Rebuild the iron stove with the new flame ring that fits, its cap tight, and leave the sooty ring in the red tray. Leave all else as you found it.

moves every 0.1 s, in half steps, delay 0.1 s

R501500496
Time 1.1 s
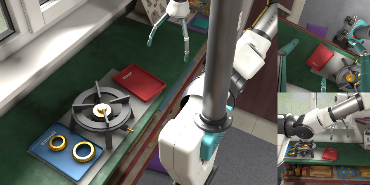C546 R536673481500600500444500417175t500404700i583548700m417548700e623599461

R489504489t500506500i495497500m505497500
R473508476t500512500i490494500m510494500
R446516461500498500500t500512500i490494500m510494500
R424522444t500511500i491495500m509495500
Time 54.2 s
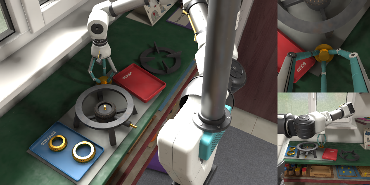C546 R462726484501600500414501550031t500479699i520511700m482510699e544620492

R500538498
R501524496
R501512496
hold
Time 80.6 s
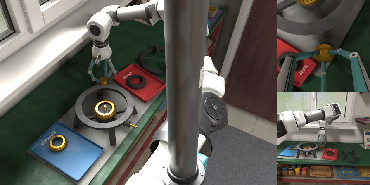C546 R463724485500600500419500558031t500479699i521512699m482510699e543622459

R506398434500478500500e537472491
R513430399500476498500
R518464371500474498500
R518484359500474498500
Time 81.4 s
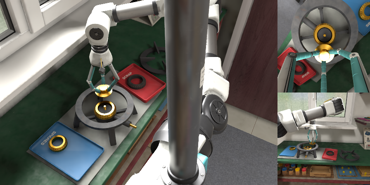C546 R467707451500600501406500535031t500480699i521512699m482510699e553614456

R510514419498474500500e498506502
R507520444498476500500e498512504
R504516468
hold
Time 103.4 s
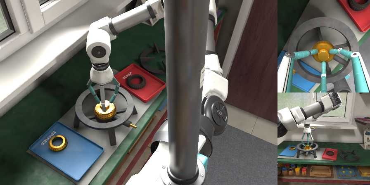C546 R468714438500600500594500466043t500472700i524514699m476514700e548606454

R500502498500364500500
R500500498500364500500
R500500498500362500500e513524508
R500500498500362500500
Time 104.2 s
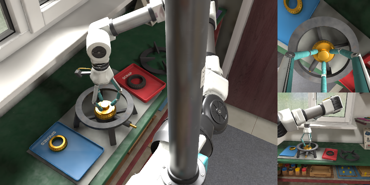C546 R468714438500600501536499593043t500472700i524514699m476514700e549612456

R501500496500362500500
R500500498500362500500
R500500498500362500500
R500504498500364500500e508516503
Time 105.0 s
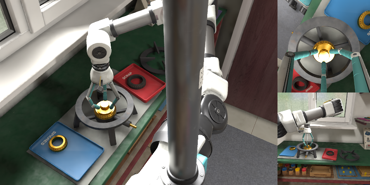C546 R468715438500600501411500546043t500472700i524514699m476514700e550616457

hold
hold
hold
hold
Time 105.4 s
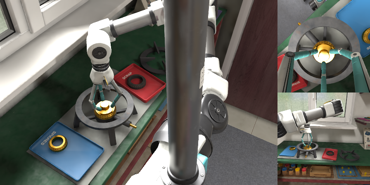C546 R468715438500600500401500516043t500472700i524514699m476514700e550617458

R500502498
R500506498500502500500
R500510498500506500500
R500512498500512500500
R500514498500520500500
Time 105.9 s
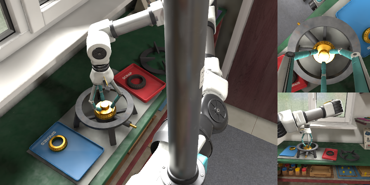C546 R468716438500600500401500517043t500472700i524514699m476514700e550617458

R502514498500532500500
R502514498500550500500
R502512498500570500500
R500512498500576500500i501500501
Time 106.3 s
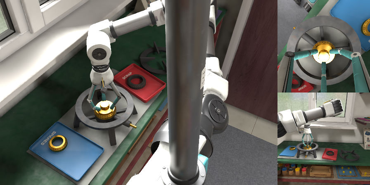C546 R468716438500600500407500537043t500472700i524514699m476514699e550617458

R500510498500568500500m499500501
R500510498500556500500
R502510498502548500500t500501500
R502510496502544500500
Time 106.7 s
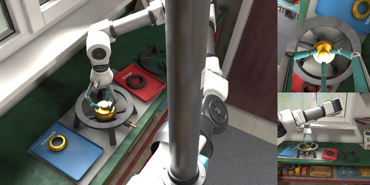C546 R468716438500600500427500568043t500471700i524514699m476514699e549615457

R502508496500542500500
R500510498500542500500m498501501
R500510498500558500500i502501501
R500510498500584500500i502501501
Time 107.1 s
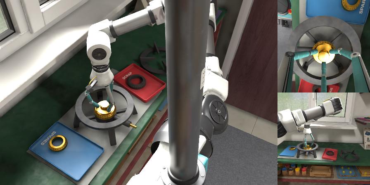C546 R468716438500600500445500584043t500472700i524514699m476514699e549614457

R502508498500606500500
R502510498500620500500
R502510498500624500500
R500510498502626500500i503502501
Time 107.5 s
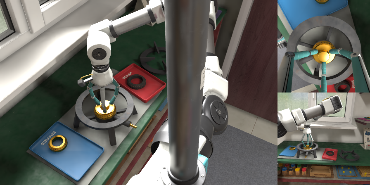C546 R468716438500600500500500600043t500472700i524513699m476514699e548612456

R500510498502626500500
R500508498500626500500
R502510500500626500500
R502510500500626500500
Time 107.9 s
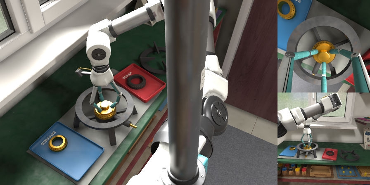C546 R468716438500600500558500581043t500472699i524514699m476514699e547608455

R502510500502626500500
R502510500502626500500
R502510500502626500500i504502502m497500501
R502510500500628500500
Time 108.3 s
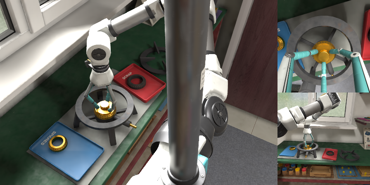C546 R468716438500600500599500515043t500472700i524514699m476514699e545604453

R502510500500628500500
R502510498500626500500
R502510498502626500500
R502508498502626500500t500499499i505503501
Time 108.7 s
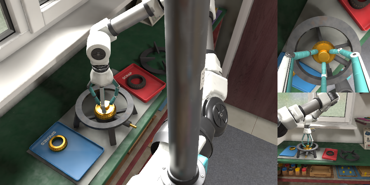C546 R468716438500600500585500447043t500472700i523514699m475515699e543600451

R502510498502626500500
R502510498500626500500t500499500
R502510498500626500500t500500501
R502508498500626500500i505503502
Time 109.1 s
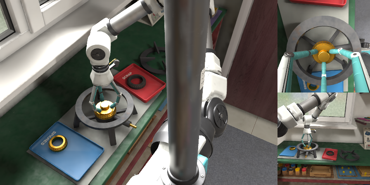C546 R468716438500600500530500405044t500471699i524514699m476515699e540594448

R502508498502626500500m497499501
R502510498502628498500
R502510498500628500500
R502510498500626500500
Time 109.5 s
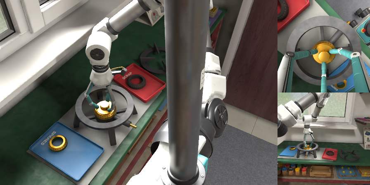C546 R468716438500600500469500405044t500471700i524514699m476515699e536587444

R504510499500626500500
R500502498500496500500
Ri502508502m497497501
Ri502507501
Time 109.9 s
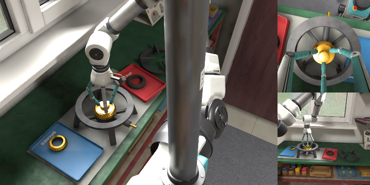C546 R468716438500600500428500430045t500472700i526513700m474513700e532582439

Ri502505501
Ri502502500m500501500
Ri502500500m501502500
R501502496502496500500i501500500e507508507
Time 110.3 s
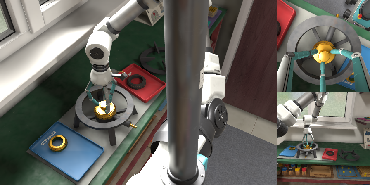C546 R468716438500600500439500421047t500472700i526518700m473512700e534584441

R501500496502494498500i501499500m502503500e513512512
R501500496502486498500i501498500e522524521
R501498496500474500500i500498500e531534526
R501496496500464500500i499498500e540544533
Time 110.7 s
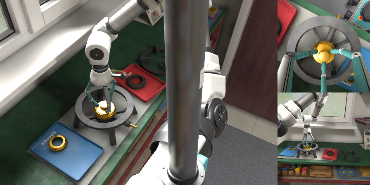C546 R468716438500600500443501418046t500472700i527516700m475515700e535585442

R502492496500456500500i498498500m500499500
R504494499500452500500
R502496498500450500500
R502500496500450500500
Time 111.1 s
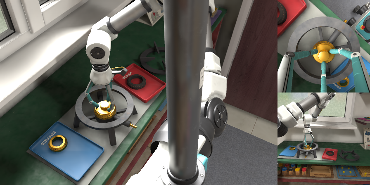C546 R468715438500600500465500406044t500472700i525514700m475514700e540591446

R501504496500452500500
R501504496500462500500
hold
R500502498
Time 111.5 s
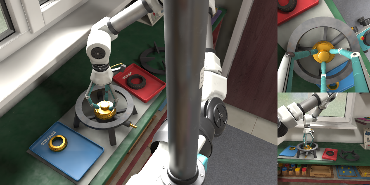C546 R468715438500600500488500401044t500472700i525514700m475514700e541593448

hold
hold
R499500496502502500500t500502500i498499500m502499500
R499498496502504500500t500505500i495497500m505497500
R499496496502508500500t500505500i495497500m505497500
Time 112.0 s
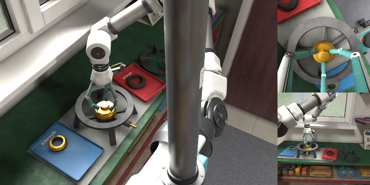C546 R468715438500600500491500400043t500472700i524514700m475514700e541593448

R499498496500514500500t500505500i495497500m505497500
R501500496500520500500t500506499i493496498m507496498
R501500496500524500500t500513496i483491494m516491494
R501500496500526500500t500519494i476487491m522487491e504502501
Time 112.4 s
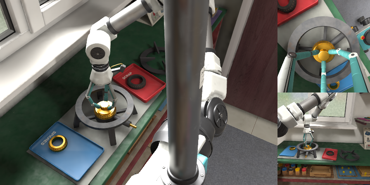C546 R468715438500600500485500401034t500477700i521511700m480511700e540592447

R501500496500528500500t500518494i477489491m520487492
R501500496500528500500t500519493i476488490m522486491
R501500496500528500500t500520493i474487489m523484490
R501498496500528500500t500522493i472486489m525482489
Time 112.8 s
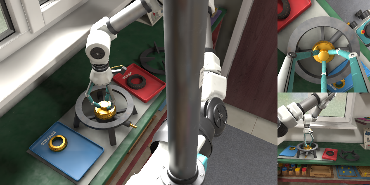C546 R468715438500600500470500405031t500478699i519510699m482511699e540592447

R501498496500526500500t500525491i468484486m529480486
R501498496500522500500t500526490i466483485m531479485
R501498496500516500500e507508505
R501498496500512500500
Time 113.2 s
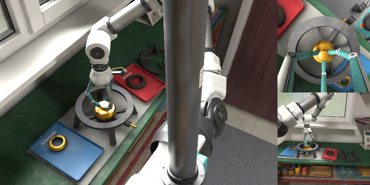C546 R468715438500600500456500410030t500478699i519510699m482511699e539590446

R501498496500510500500e513516510
R501498496502510500500e513516510
R501498496502510500500
R501498496502516500500
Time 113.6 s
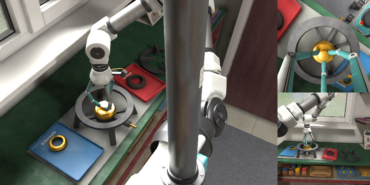C546 R468715438500600500451500413030t500478698i518511699m482511699e540592447

R501498496500522500500
R499498496500526500500
R501498496500526500500
R501498496500526500500
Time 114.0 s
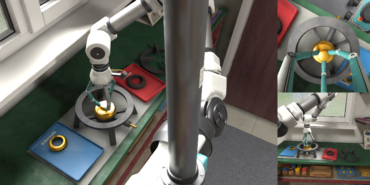C546 R468715438500600500442500419030t500478698i518511699m482511699e540592447

R501498496500526500500t500526491i466482485m531478485
R501498496500522500500
R501498496502518500500
R501498496502514500500
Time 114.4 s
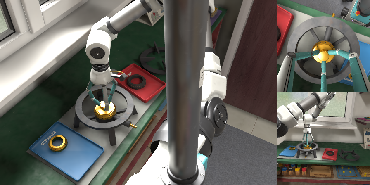C546 R468715438500600500431500428030t500478698i518511699m482511699e539590446

R501498496500510500500
R501498496500510500500e509508505
R501498496500510500500
R499498496500516500500
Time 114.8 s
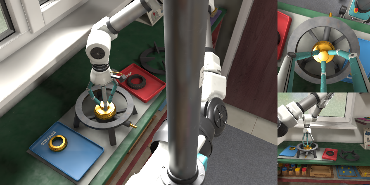C546 R468715438500600500426500432030t500478698i518511699m481510699e539590446

R499498496500520500500
R501498496500526500500
R501498496502528500500
R501498496502528500500
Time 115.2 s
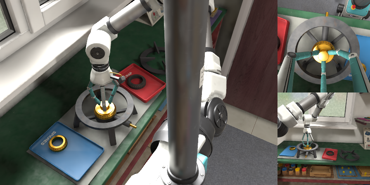C546 R468715438500600500420500440030t500478698i518511699m481510699e539590445

R501498496500526498500
R501498496500522500500i468481485
R501498496500516500500
R501498496500512500500
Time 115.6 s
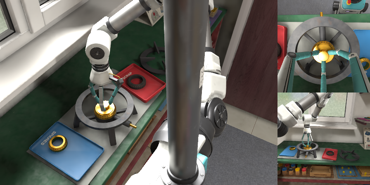C546 R468715438500600500412500453030t500478698i518510699m482510699e537588444

R501498496500510500500
R501498496500510500500i466483485m530477485
R501498496500510500500
R501500496500498500500
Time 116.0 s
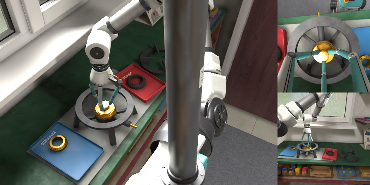C546 R468715438500600500409500458030t500478698i519509699m482511699e537587444

Ri465484484m529475485
hold
hold
hold
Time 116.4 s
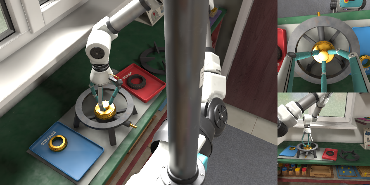C546 R468715438500600500410500457030t500478698i519509699m482511699e537587444

Rt500513496i482492494m515487494
R501498496t500501500i500500501m500500501
R501496496t500499500i501500500m499500500
R501492496t500499500i501501500m499501500
R502482498t500499499i501501499m499501499
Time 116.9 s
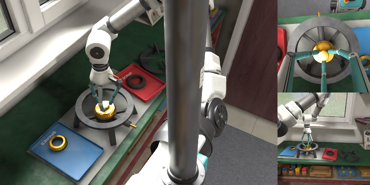C546 R468715438500600500410500457035t500475699i521510700m480512700e537587444

R505470505t500498499i502502499m498501499
R519462527t500491500i508505500m492504500
R538464553t500486501i512508500m487507500
R554470581500498500500t500483501i515510500m484508500
